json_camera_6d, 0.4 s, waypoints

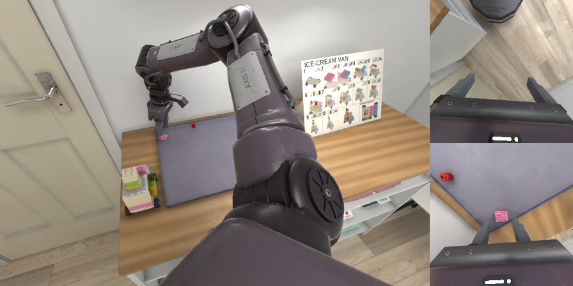R -203 -58 771, -12 71 70, -21 67 -71, 44. L -442 267 305, 0 73 68, -45 61 -65, 110. Base. Head -63 43. Camera 545, 0 -73 -69
{"right": {"position": [-0.203, -0.058, 0.771], "rotation": [0.970, 0.231, -0.070, -0.211, 0.668, -0.714], "gripper": 0.044}, "left": {"position": [-0.442, 0.267, 0.305], "rotation": [0.891, 0.313, -0.330, -0.455, 0.608, -0.650], "gripper": 0.110}, "base": [0.000, 0.000, 0.000], "head": [-1.098, 0.752]}

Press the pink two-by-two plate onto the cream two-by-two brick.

{"right": {"position": [-0.204, -0.047, 0.781], "rotation": [0.971, 0.231, -0.067, -0.209, 0.669, -0.713], "gripper": 0.044}, "left": {"position": [-0.442, 0.267, 0.305], "rotation": [0.891, 0.313, -0.330, -0.455, 0.609, -0.650], "gripper": 0.110}, "base": [0.000, 0.000, 0.000], "head": [-1.098, 0.752]}
